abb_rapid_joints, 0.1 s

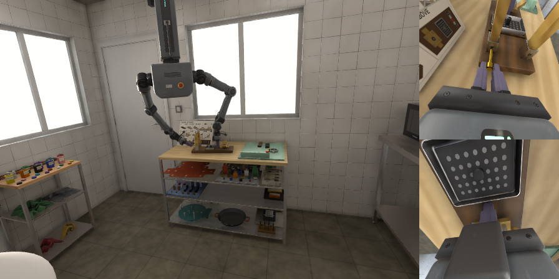R joints 32 65 -121 100 -4 -31 37, 92 -384 44, 0 0 -100, 92 -38 0, 0. L joints 41 1 -127 47 2 34 -141, 250 -133 54, -33 -80 -50, -93 38 0, 15. Torso joints 763. Base. Camera -1898 100 655, 95 -19 -25, -21 -97 -7
T_ROB_R: MoveAbsJ [32.0,65.2,-121.3,100.5,-3.6,-31.1,37.0], vmax, fine, tool0;
T_ROB_R: g_MoveTo 0.0;
T_ROB_L: MoveAbsJ [41.1,0.9,-127.1,47.2,1.6,34.4,-141.2], vmax, fine, tool0;
T_ROB_L: g_MoveTo 15.1;
Set_torso [763.2];
Set_base [0.0,0.0,0.0];

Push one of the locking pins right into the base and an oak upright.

T_ROB_R: MoveAbsJ [31.1,63.5,-121.3,97.9,-2.7,-30.1,37.4], vmax, fine, tool0;
T_ROB_R: g_MoveTo 0.4;
T_ROB_L: MoveAbsJ [41.3,0.8,-127.2,47.8,1.5,33.9,-141.1], vmax, fine, tool0;
T_ROB_L: g_MoveTo 0.0;
Set_torso [761.8];
Set_base [0.0,-0.2,0.0];
